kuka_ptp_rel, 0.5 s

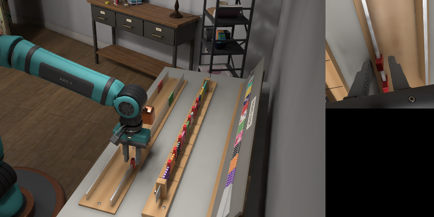R joints -22 1 106 0 73 -87, 613 224 45, 0 0 -100, -95 -33 0, 30. Camera 1203 -444 799, -49 69 -53, 81 59 2

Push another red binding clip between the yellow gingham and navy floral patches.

PTP_REL {A1 0.01, A2 -0.11, A3 -0.69, A4 -0.06, A5 0.88, A6 -0.01}
GRIP(7.0)
